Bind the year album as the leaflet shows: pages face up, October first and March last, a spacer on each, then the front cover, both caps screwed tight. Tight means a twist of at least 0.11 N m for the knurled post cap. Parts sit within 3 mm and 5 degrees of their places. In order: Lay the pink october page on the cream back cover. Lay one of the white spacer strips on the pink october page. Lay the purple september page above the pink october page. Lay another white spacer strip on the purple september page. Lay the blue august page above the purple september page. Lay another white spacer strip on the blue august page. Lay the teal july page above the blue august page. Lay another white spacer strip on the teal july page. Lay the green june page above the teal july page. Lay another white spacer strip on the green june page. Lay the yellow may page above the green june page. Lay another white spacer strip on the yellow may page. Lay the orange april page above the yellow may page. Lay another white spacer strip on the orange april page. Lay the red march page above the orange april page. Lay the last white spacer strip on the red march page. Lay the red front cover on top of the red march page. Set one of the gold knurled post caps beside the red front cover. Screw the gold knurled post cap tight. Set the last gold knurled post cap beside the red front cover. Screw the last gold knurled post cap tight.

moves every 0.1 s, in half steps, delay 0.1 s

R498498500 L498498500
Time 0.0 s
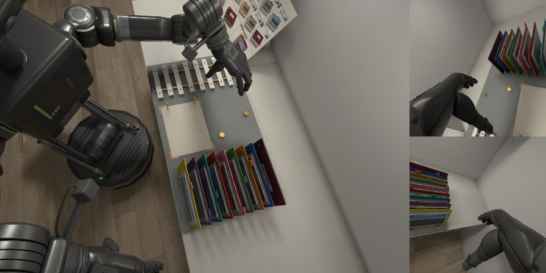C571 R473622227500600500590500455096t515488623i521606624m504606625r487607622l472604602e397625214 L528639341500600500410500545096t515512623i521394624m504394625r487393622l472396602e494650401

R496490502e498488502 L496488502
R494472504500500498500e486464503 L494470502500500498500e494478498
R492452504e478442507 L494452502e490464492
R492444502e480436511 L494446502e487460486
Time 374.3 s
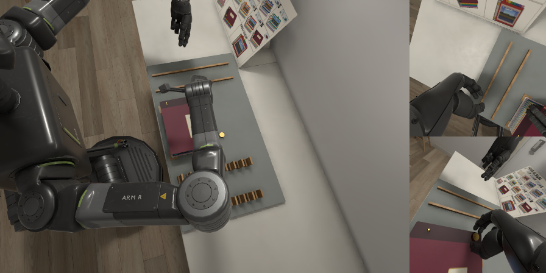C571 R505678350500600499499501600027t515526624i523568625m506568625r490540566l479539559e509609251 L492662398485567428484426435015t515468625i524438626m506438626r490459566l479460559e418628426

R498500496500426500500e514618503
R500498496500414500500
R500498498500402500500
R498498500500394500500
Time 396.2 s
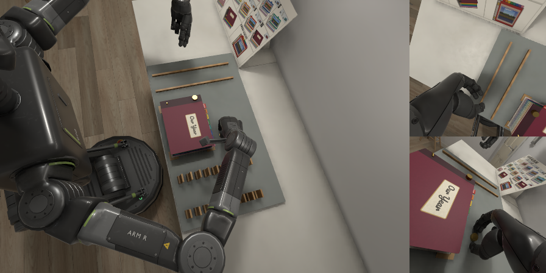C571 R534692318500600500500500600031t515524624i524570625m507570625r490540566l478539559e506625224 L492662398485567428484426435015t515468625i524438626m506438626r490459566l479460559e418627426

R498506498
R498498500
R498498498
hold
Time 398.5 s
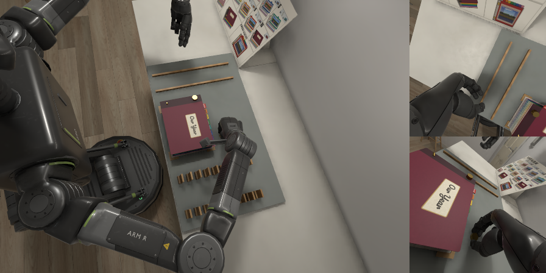C571 R534692317500600500500500600012t515531624i524559626m506558625r490540564l479539557e506626224 L492662398485567428484426435015t515468625i524438626m506438626r490459566l479460559e418627426

R496490498t501511497i498492498m500494498r500500497l501501498
R492474500500498500500i499493498r500500497l501501498
R488456504500496500500t501512497r500500497l500500498
R476442511500492500500r500500497l500500498
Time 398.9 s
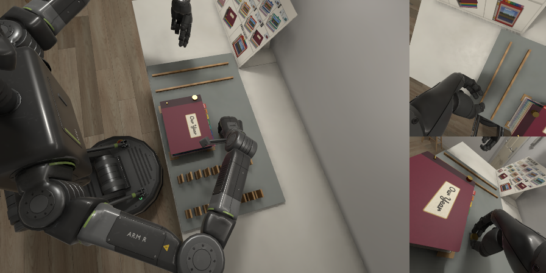C571 R533688317500600500498500600012t515531624i524558626m506557625r490540560l479540554e506624223 L492662398485567428484426435015t515468625i524438626m506438626r490459566l479460559e418627426

R463430517500488500500
R447432526500484500500r500501497l500501498e503466514
R435440532500482500500
R421458539500482500500
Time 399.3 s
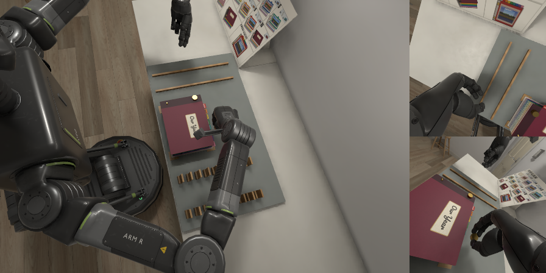C571 R523675323500600500488500599011t515531624i524558626m506557626r490541557l479541552e506618225 L492662398485567428484426435015t515468625i524438626m506438626r490459566l479460559e418627426

R414472543500482500500m499494497r500501499l500501499
R406482546500482500500
R404488546500482500500e510482546
R402492546500482500500r499501499e508476550
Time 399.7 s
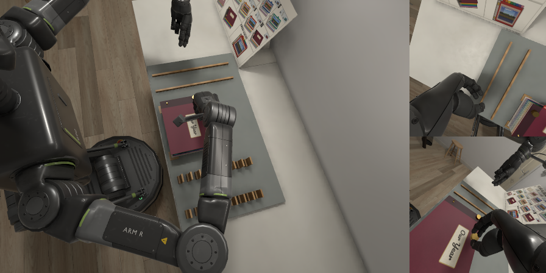C571 R505671332500600500476500597011t515531624i524557626m506557625r490542556l478542551e508614232 L492662398485567428484426435015t515468625i524438626m506438626r490459566l479460559e418627426

R404496546500484500500
R412498543502488500500
R421508537500490502500
R443508526
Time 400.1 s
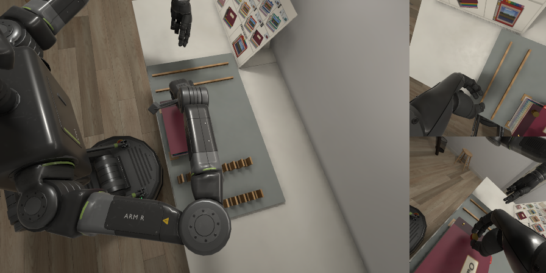C571 R487671341500600500466500594011t515531624i524557626m506557625r490542556l478542551e509611243 L492662398485567428484426435015t515468625i524438626m506438626r490459566l479460559e418627426

R461506518
R478504507
R490500500502500500500
R498498498
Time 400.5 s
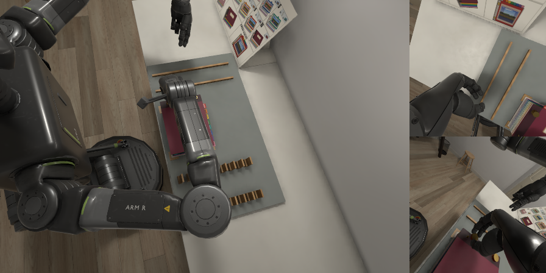C571 R482673344500600500466500594011t515531624i524557626m506557625r490542556l478542551e509611247 L492662398485567428484426435015t515468625i524438626m506438626r490459566l479460559e418627426

hold
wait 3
R498500498
R496502498
R494504496
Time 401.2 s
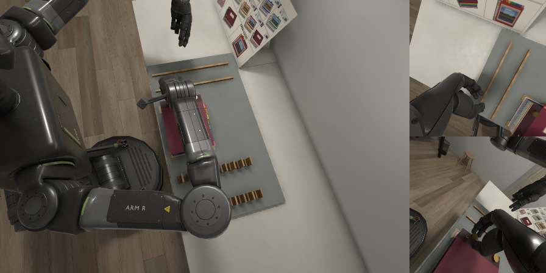C571 R482673344500600500466500594011t515531624i524557626m506557625r490542556l478542551e509611247 L492662398485567428484426435015t515468625i524438626m506438626r490459566l479460559e418627426

R492504496
R492506496e498494506
R492506498e498494508
R494504498e500500504
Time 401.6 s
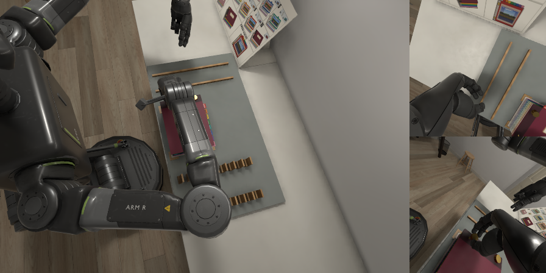C571 R480674343500600500466500594011t515531624i524557626m506557625r490542556l478542551e509610248 L492662398485567428484426435015t515468625i524438626m506438626r490459566l479460559e418627426

R494506498
R498506498
R498506498
R498508496
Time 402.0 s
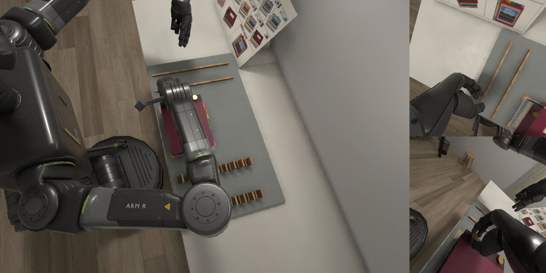C571 R480676344500600500466500594011t515531624i524557626m506557625r490542556l478542551e510611248 L492662398485567428484426435015t515468625i524438626m506438626r490459566l479460559e418627426

R498506496
R500506498
R500506498
R498506498
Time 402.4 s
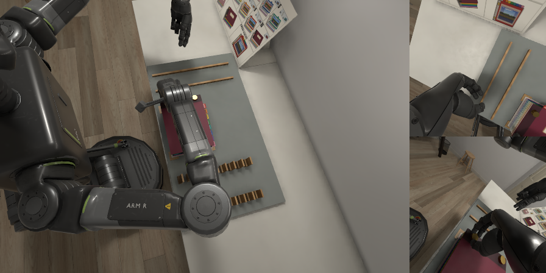C571 R480678343500600500466500594011t515531624i524557626m506557625r490542556l478542551e510612248 L492662398485567428484426435015t515468625i524438626m506438626r490459566l479460559e418627426

R498498498
hold
hold
hold
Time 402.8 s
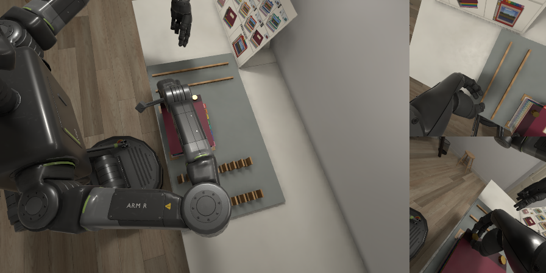C571 R480678343500600500466500594011t515531624i524557626m506557625r490542556l478542551e510612248 L492662398485567428484426435015t515468625i524438626m506438626r490459566l479460559e418627426

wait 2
R500498498500520500500
R500498498500542500500
R498500498498560500500e500498502
R498500498500568500500e508544502
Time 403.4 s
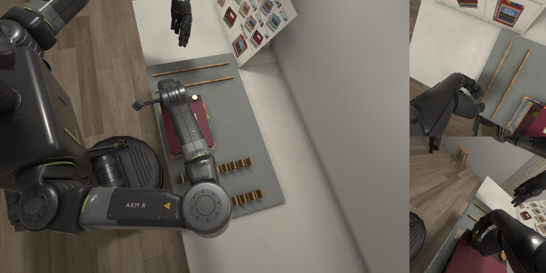C571 R480677343500600500483500599011t514531624i524557626m506557625r490542556l478542551e509609248 L492662398485567428484426435015t515468625i524438626m506438626r490459566l479460559e418627426

R500500498500578500500e512570512
R502498498500588500500t504512497r500501500
R500498498500598500500
R500498498500602498500
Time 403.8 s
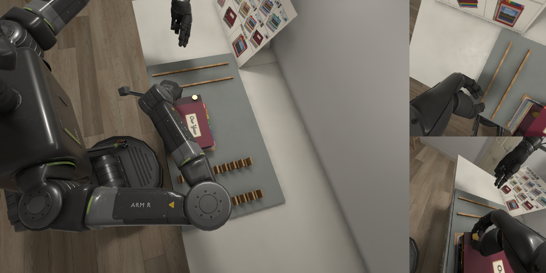C571 R480678343499600500539501592011t514531624i524557626m506557625r490543556l478542551e511618255 L492662398485567428484426435015t515468625i524438626m506438626r490459566l479460559e418627426

R500498498500604498500e488496601
R500500498498604500500e480484605
R500500498498602500500e474484601
R500498498498604500500e464464599
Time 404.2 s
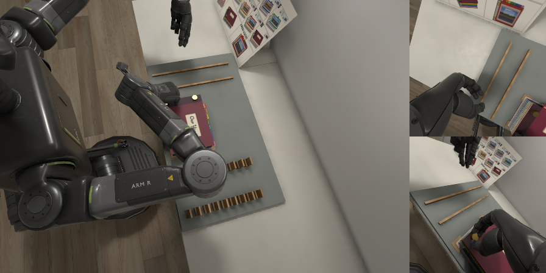C571 R480678343499600500590501543011t515531624i524557626m506557625r490543556l478542551e507617274 L492662398485567428484426435015t515468625i524438626m506438626r490459566l479460559e418627426

R498498496498604500500e452432594
R500498496498604500500e447422580
R500498496498600500500e462476563
R500498498498582500500e488538541
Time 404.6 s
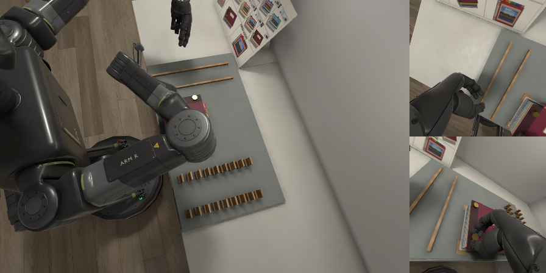C571 R480677343500600501596501473011t514531625i524557625m506557625r490543556l478542551e499606290 L492662398485567428484426435015t515468625i524438626m506438626r490459566l479460559e418627426

R500500496498556502500
R500498496500528502500
R498498496500510500500
hold
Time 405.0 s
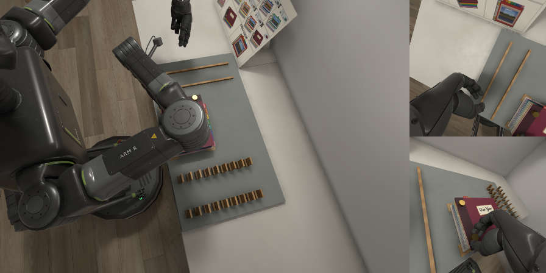C571 R480678343500600501582501443011t514531625i524557625m506557625r490543556l478542551e498612293 L492662398485567428484426435015t515468625i524438626m506438626r490459566l479460559e419627426

hold
R500498498
hold
Rt502508498i499497499m500497499
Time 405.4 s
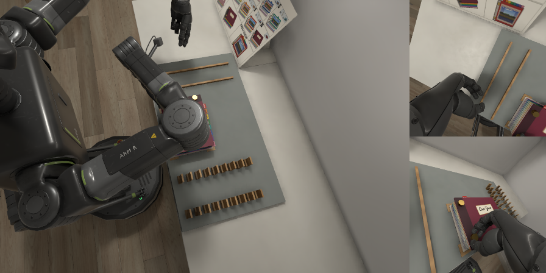C571 R480678343500600500582500443011t514531625i524557625m506557625r490543556l478542551e498612293 L492662398485567428484426435015t515468625i524438626m506438626r490459566l479460559e419627426

R500498498500498500500t501502500i500499500m500499500
R500498498500496500500t500499500i500501500m500501500
R500498498500496500500t500499500i500501500m500501500
R498500498500492500500t500498500i500502500m500502500
R498500498500476500500t500498500i500503500m500503500e502486492
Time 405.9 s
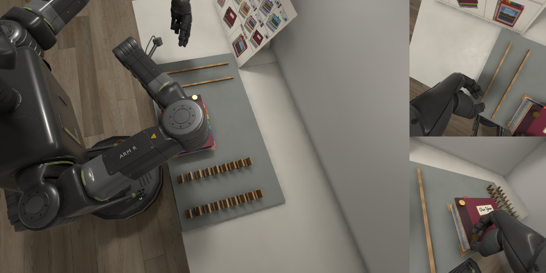C571 R480677343500600500583500445015t514529625i524558626m505558625r490543556l478542551e498612293 L492662398485567428484426435015t515468625i524438626m506438626r490459566l479460559e419627426

R500498498500450500500t501494500i500509500m500509500r500499502l500499501
R500496496500418500500t501497500m500510500r500500504l501497503e514470459
R498498496500396500500m501506500r500499504l501498505
R498498496502386500500r500497504l500499503e531478419
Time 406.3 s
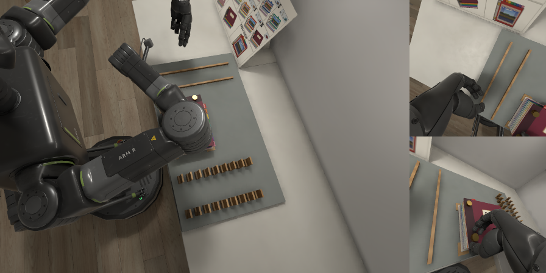C571 R480678343499600499599500484028t515524625i524567626m506568625r490543559l479539553e501607285 L492662398485567428484426435015t515468625i524438626m506438626r490459566l479460559e418627426

R500498496502384500500t500501500r500498504l500500502
R500498498500380500500r500499505l500500502e532494391
R500498498500382500500e528498383
R498496498502384500500l501500502
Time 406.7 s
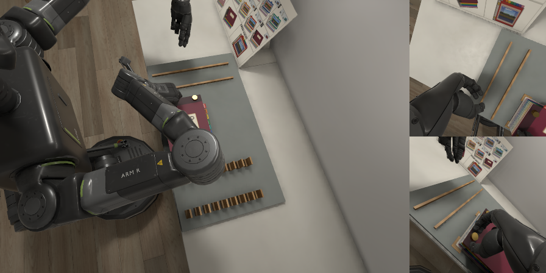C571 R480678343500600499579501562028t515525625i524568626m507568625r490540565l478539557e507605265 L492662398485567428484426435015t515468625i524438626m506438626r490459566l479460559e419628426

R498496496502390500500l501500502e510502402
R500498496502406502500
R500498498502422502500l500500501
R500500500500430502500l500500501
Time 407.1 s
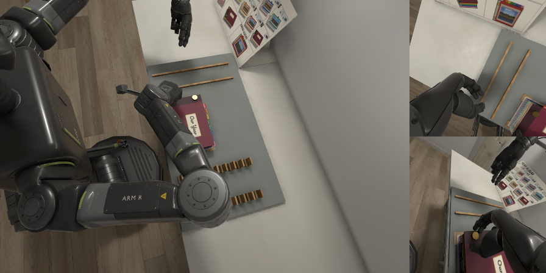C571 R480678342501600499518501598028t515525625i524568626m507568625r490540566l479539559e508604250 L492662398485567428484426435015t515468625i524438626m506438626r490459566l479460559e418627426

R502498500500432502500
R502496500502436500500
R500496500502436500500e514558493
R500498498500434500500
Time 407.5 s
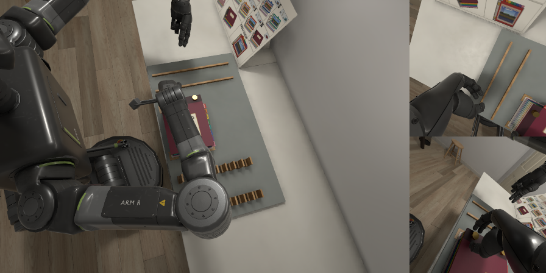C571 R480677343501600500471500596028t515525625i524568626m507568625r490540566l478539560e509608248 L492662398485567428484426435015t515468625i524438626m506438626r490459566l479460559e418627426

R500500496500424502500
R500498498502414500500
R498500498502404500500e502552560
R498498500500392500500
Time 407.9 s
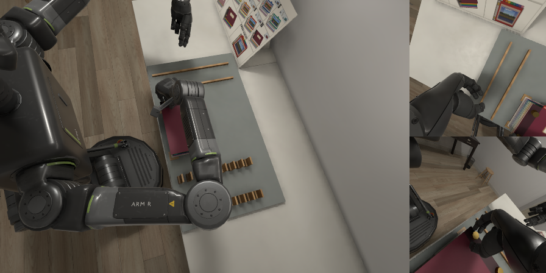C571 R480678343500600500426500567028t515525625i524568626m507568625r490540566l479539560e511622254 L492662398485567428484426435015t515468625i524438626m506438626r490459566l479460559e418627426

R498498500500386500500
R498500498500382500500e482516607
R498498498500390498500
R498498498500414498500
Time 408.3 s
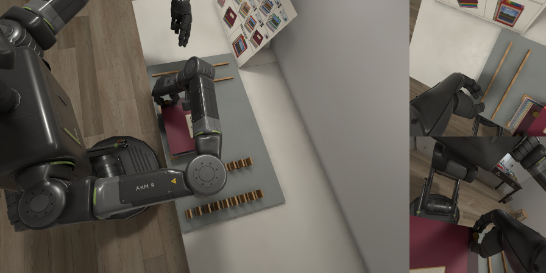C571 R480678343499600501400499493028t515525625i524568626m507568625r490540566l479539560e508626274 L492662398485567428484426435015t515468625i524438626m506438626r490459566l479460559e418627426

R498498498500444498500
R502498496500472498500
R502498498
hold
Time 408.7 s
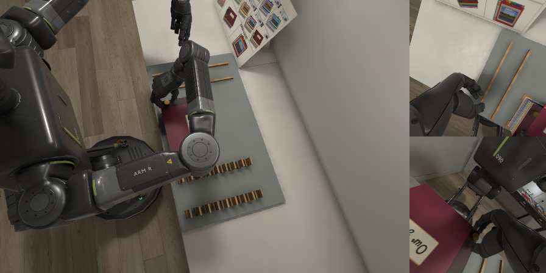C571 R480677343499600501408500460028t515525625i524568626m507568625r490540566l479539560e506626280 L492662398485567428484426435015t515468625i524438626m506438626r490459566l479460559e418627426

hold
R498500498498502498500t500504500i500496500m500498500
R496502498498504498500t500507500i500493500m500495500
R498502498498504498500t500507500m500495500
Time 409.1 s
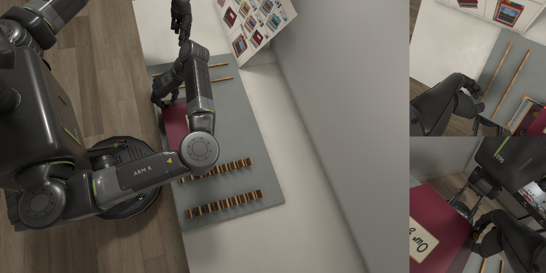C571 R480678343500600500408500461024t515528625i524565626m506567625r490540566l479539560e506626281 L492662398485567428484426435015t515468625i524438626m506438626r490459566l479460559e418627426

R498500496t500507500i500493500m500495500
Rt500501499i500493499m500495500e500492500
R498498496502504500500i499493499m500495500
R500498498502520500500t500504499i499498499m500499500
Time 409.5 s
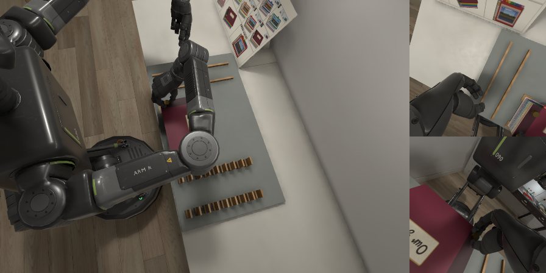C571 R480678343500600499408500462014t515531625i525558626m507561626r490540566l479539560e506625280 L492662398485567428484426435015t515468625i524438626m506438626r490459566l479460559e418627426

R500498498500544500500t501511498i499497499m500499499l500500499
R500498498500576500500t502516496i499494498m499496497r500500497l501500497e520500437
R500498498500602500500t503518494i498491497m499492496
R500498498502614500500t503517495r500500497l501501497e518486403
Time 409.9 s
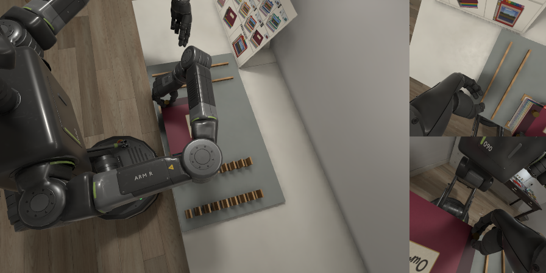C571 R480678343501600499400501500011t514533625i525558626m506561625r490540564l479539558e509625268 L492662398485567428484426435015t515468625i524438626m506438626r490459566l479460559e418628426

R498496498502616500500t503515495r500500497l501501497
R498496498502608500500t503513496m500494498e505462416
R500498500502598500500t504515495m500493497r500500497l500500498e498438438
R500498500500586500500l500500498
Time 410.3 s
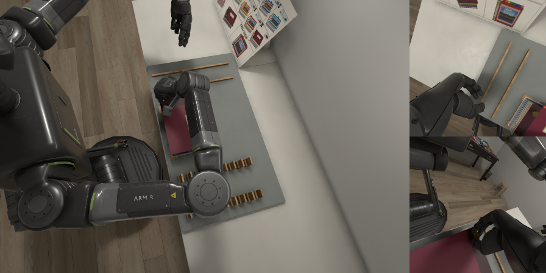C571 R480678343500600499429501570010t513534624i524558626m506561625r490540561l479540554e511617252 L492662398485567428484426435015t515468625i524438626m506438626r490459566l479460559e418627426

R500496500500576500500r500501497l500500498e487422478
R500496498502566500500l500501498
R500498498502564500500t503511497i498492497m500495498r500501498
R498498498500564500500r500501498l500501499e496480504
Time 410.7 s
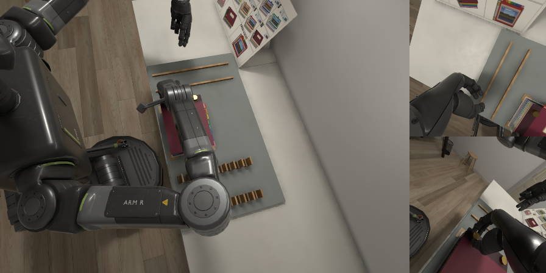C571 R480678343500600499473501596010t514534624i524558626m506560625r490541558l479541552e507602250 L492662398485567428484426435015t515468625i524438626m506438626r490459566l479460559e418627426

R498498498500568500500l500501499e508526502 Le500502500
R500498498500570500500r499501499e516558503
R502496498500574500500t503514496i498492497m500494497r499502499
R502498498500590500500t503515495i498491497m500493497
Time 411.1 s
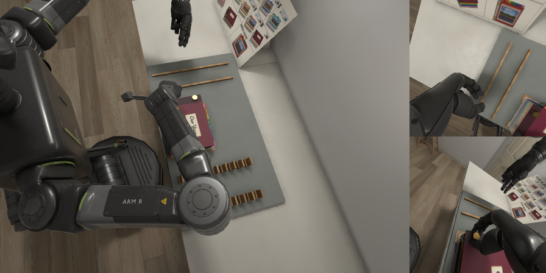C571 R479678343499600499520501598011t514534625i524558626m506561625r490542556l478542551e509609252 L492662398485567428484426435015t515468625i524438626m506438626r490459566l479460559e418628426

R500496498500602498500
R500496498500612498500i497490496
R502498498500618500500e478504615
R502498498500620500500
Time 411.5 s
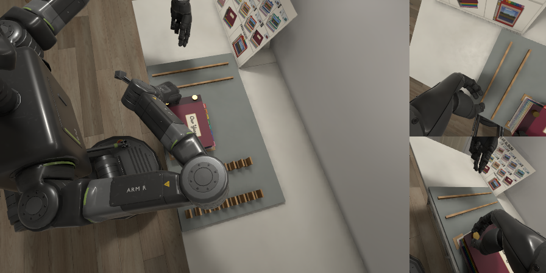C571 R479678343499600500580501560010t514534624i524558626m506560625r490543556l478542551e508611270 L492662398485567428484426435015t515468625i524438626m506438626r490459566l479460559e418627426

R500496496500618498500e462492608
R500496496498620498500e456476598
R500496496498616498500e459488582
R500496496500596498500
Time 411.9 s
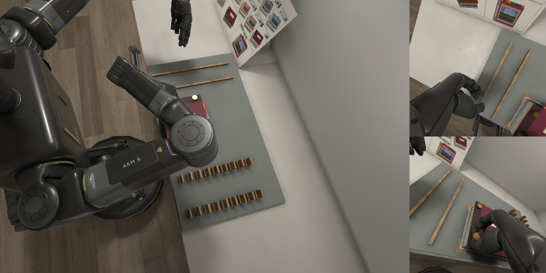C571 R480678343499600501598501481011t514533625i524557625m506560625r490543556l478542551e500609289 L492662398485567428484426435015t515468625i524438626m506438626r490459566l479460559e419627426

R500496496500570500500e491544530
R500496496500538500500t505516495i498492497
R500498496500514500500t504512497i499494498m500496498
Ri499493498
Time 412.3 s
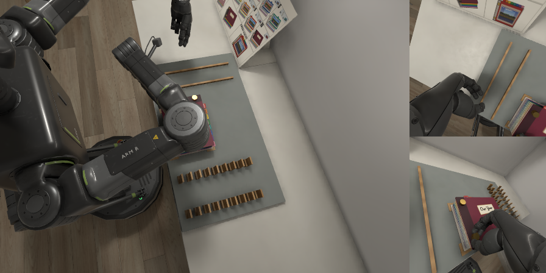C571 R480678343500600501582501442011t514533625i524557625m506560625r490543556l478542551e499615293 L492662398485567428484426435015t515468625i524438626m506438626r490459566l479460559e419627426

Rt504515496m500495498
Rt504516495i498492497
R500496498500498500500t502508498i499496499m500497499
R500496498500496500500t500499500i499500500m499500500
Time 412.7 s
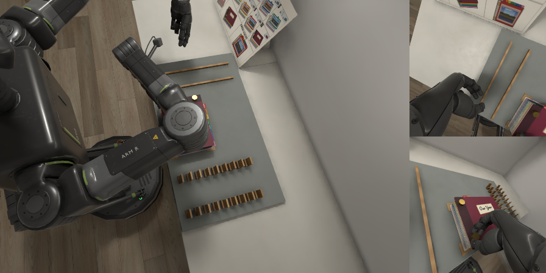C571 R480678343500600501582500442011t514533625i524557626m507560625r490543556l478542551e499615293 L492662398485567428484426435015t515468625i524438626m506438626r490459566l479460559e418627426

R500496496500494500500t500499500i500501500m500501500
Rt500498500i500502500m500502500
R500498498500488500500t500499500i500502500m500502500
R500498498500470500500t500498500i500503500m500503500e504484490
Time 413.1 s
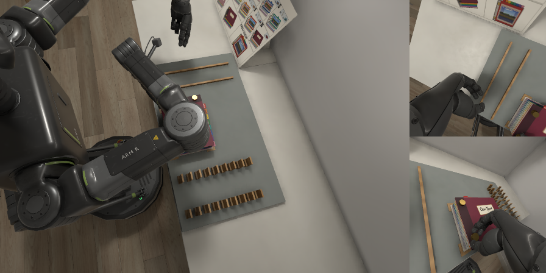C571 R480678343500600500584500447016t514530625i524560626m506562625r490543556l478542551e499615293 L492662398485567428484426435015t515468625i524438626m506438626r490459566l479460559e418627426

R500498498500440500500t501495500i500508500m500507500r500498504l500499503
R498498498500410500500t501496499m500505500e518466453
R498498496502390500500r500498507l501498506
R498498496502384500500r500500504l500499503
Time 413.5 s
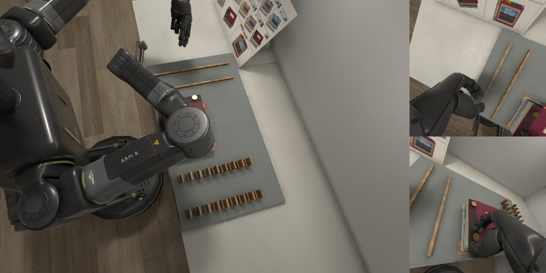C571 R480678343500600500600500501027t515526624i524567626m506568625r490541560l478540554e502609284 L492662398485567428484426435015t515468625i524438626m506438626r490459566l479460559e418627426

R500498496500382500500r500500504l500500503e532486399
R500498498500382500500l500500502
R498498498500386502500r500500502e522500389
R498498498500390502500r500500502l501500501
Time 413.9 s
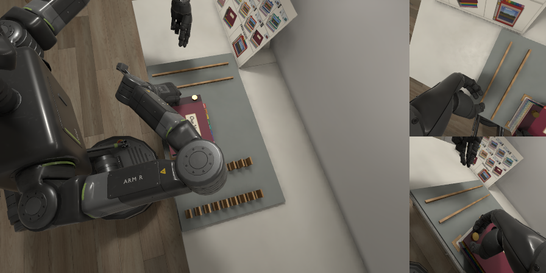C571 R480678343499600499567501574027t515525624i524568626m506568625r490541564l478540558e508607263 L492662398485567428484426435015t515468625i524438626m506438626r490459566l479460559e418627426

R500496498502398502500l501500501e507500414
R500498498502410502500r500499501
R500496498502422502500
R500498500502428502500l500499501
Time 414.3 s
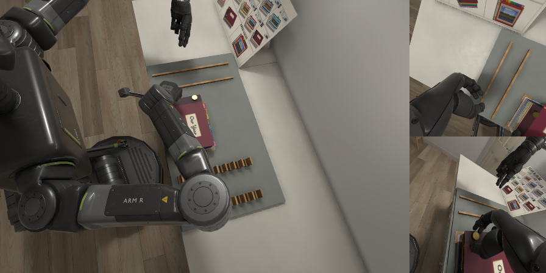C571 R479678343500600498508502600027t515525624i524568626m506568625r490540566l479540559e509606250 L492662398485567428484426435015t515468625i524438626m506438626r490459566l479460559e418627426

R502498500502430502500
R502498500502432500500e508540496
R500498498502432500500
R498500496500426500500
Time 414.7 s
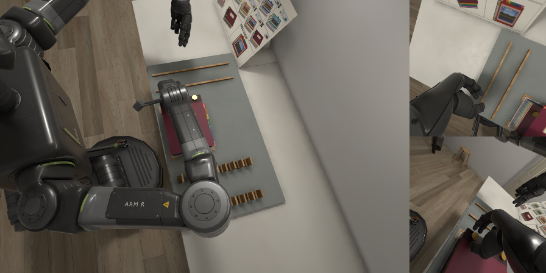C571 R480678343500600499461501592027t515525624i524568626m506568625r490540566l478539560e510612248 L492662398485567428484426435015t515468625i524438626m506438626r490459566l479460559e418627426

R498498498500414500500
R498498500500406500500
R498498500500396500500
R498498498500388500500e491532592
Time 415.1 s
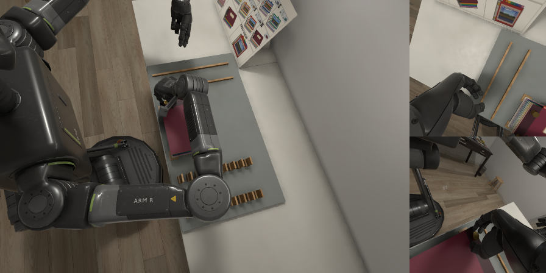C571 R480678343501600499414501551027t515525624i524568626m506568625r490540566l478539560e511624258 L492662398485567428484426434015t515468625i524438626m506438626r490459566l479460559e418627426

R498498498500380500500
R498498498500384500500e478506605
R498498498500404500500
R500498498500428498500
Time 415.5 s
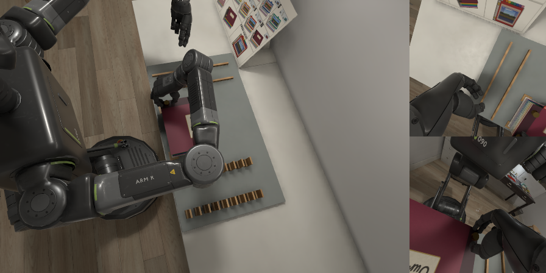C571 R479678343499600500403500476027t515525624i524568626m506568625r490540566l478539560e507627277 L492662398485567428484426435015t515468625i524438626m506438626r490459566l479460559e418628426

R500498498500460498500
R500498496498486498500
hold
hold
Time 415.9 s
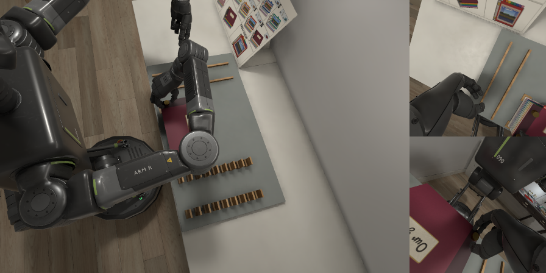C571 R480678343500600500409500459027t515525624i524568626m506568625r490540566l478539560e506627281 L492662398485567428484426435015t515468625i524438626m506438626r490459566l479460559e418627426

hold
R498500500502504500500t500504500i499493499m500495500
R498500500502506500500
Rt500504500i500494500m500495500
Rt500504500i500496500m500495500
